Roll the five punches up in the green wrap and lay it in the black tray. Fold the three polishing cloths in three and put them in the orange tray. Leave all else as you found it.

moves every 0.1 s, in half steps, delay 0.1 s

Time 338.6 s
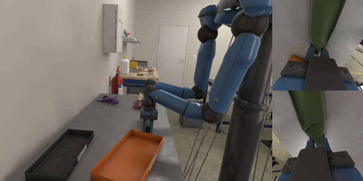C515 R524619525500600500400500508025e603569523 L521619474500600500600500492025e584567426

R499500499500500500490 L500500500500500500490
R499500499500500500490 L499500501500500500490
R497500500500500500490 L499500501500500500497
hold
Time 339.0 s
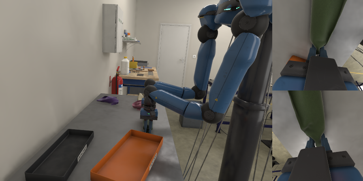C515 R524619525500600500400500508023e603569523 L521619475500600500600500492013e583567426

R500500500500500500496
hold
hold
hold
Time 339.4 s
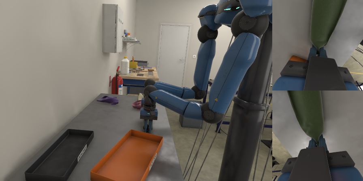C515 R524619525500600500400500508013e603569523 L521619475500600500600500492013e583567426

R500500500500500500493 L500500500500500500494
R500500500500500500493 L500500500500500500494
R499500501 L500500500500500500493
hold
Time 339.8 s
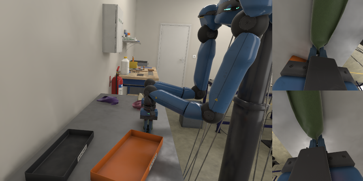C515 R524619525500600500400500508008e603569523 L521619475500600500600500492013e583567426

hold
hold
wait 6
R499494499 L499494501
R499488499 L496488501
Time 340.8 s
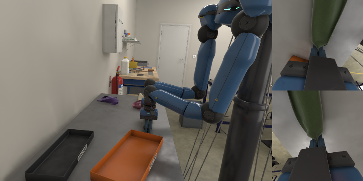C515 R524619525500600500400500508008e603569523 L521618475500600500600500492008e583567426

R496480499 L494482503499502501500
R494472500500500503500 L490474504
R486466500500500506500 L483466503501500504500
R477462500500500506500 L473462502502500507500
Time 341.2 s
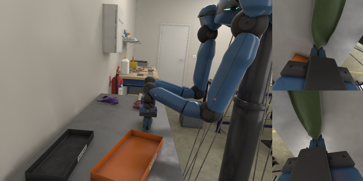C515 R523614525499600500400499508008e602569523 L519614475499600500600501491008e582566427

R465456502500500508500 L463458504502500510500
R455454504502500513500 L455454504502500513500
R446458504502500516500 L446456504500500514500
R441464504502500516500 L443464504502500516500
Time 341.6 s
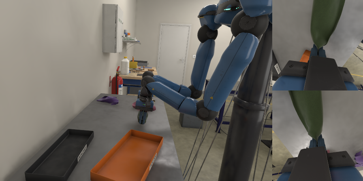C515 R512604526490599501401490508008e595568523 L508604476490599501599510491008e577565430

R431472506500500517500 L434472506503500517500
R421478504500500517500 L421478507502500518500
R414482506502500518500 L411480506500500520500
R410484507500500520500 L410482507502500518500
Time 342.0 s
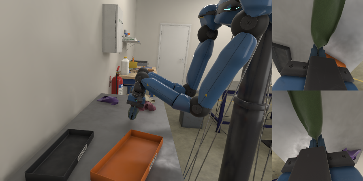C515 R498600527479598502402479508008e588567523 L494600478479598502597521492008e572563433

R425486506500500517500 L425486506502500516500
R449488504502500513500 L449490504502500513500
R476492502 L476494502
hold
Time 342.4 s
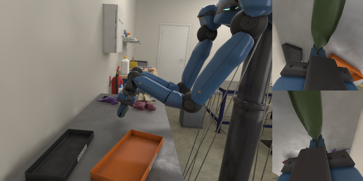C515 R483598528470595503405470508008e578565524 L479598479469595502595531492008e564559436

L503496500
hold
hold
R500498500499500501500
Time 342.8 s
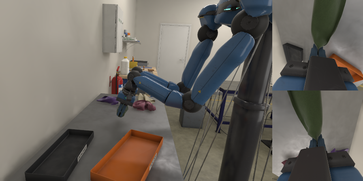C515 R483598528469595503405469508008e578565524 L479598479469595503595531492008e564559436

hold
hold
hold
hold
hold
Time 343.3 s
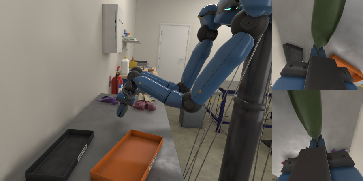C515 R483598528469595503405469508008e578565524 L479598479469595503595531492008e564559436

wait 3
B500501500
B500502500
hold
B500502500
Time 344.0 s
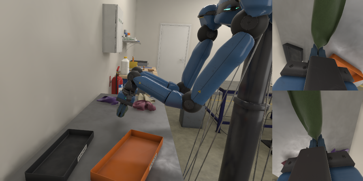C515 R483598528469595502405469508008e578565523 L479598478469595502595531492008e564559436

B500503500
B500503500
B500503500
B500504500
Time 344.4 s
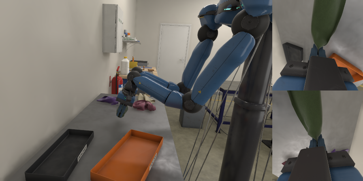C515 R483598527469595503405469508008e578565522 L479598477469595503595531492008e564559435

B500504500
B500504500
B500505500
B500505500
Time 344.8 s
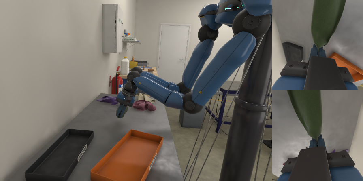C515 R483598525469595503405469508008e578565521 L479598476469595503595531492008e564559433

B500505500
B500505500
B500505500
B501505500
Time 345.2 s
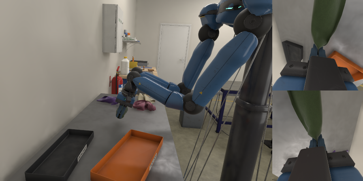C515 R483598523469595503405469508008e578565518 L479598473469595503595531492008e563559431

B501505500
B500505500
B500506500
B500506500
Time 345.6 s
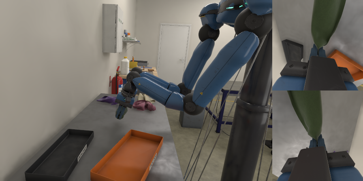C515 R482598520469595503405469508008e577565515 L478598471469595503595531492008e563559428

B500505500
B500505500
B500505500
B500505500
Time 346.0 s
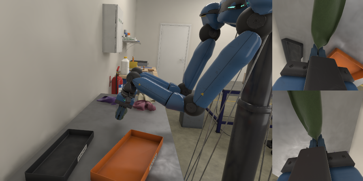C515 R482598518469595503405469508008e577565514 L478598469469595503595531492008e563559426

B500504500
B500504500
B500504500
B500504500
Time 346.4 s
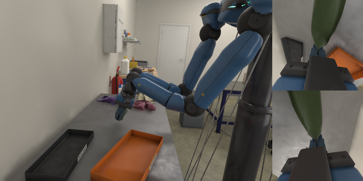C515 R482598516469595503405469508008e577565512 L478598467469595503595531492008e563559424

B500504500
B500503500
B500503500
hold
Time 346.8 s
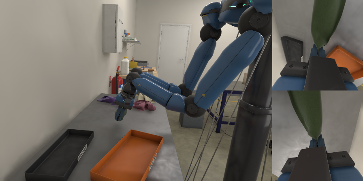C515 R482598514469595503405469508008e577565510 L478598465469595503595531492008e563559422

B500502500
hold
B500501500
hold
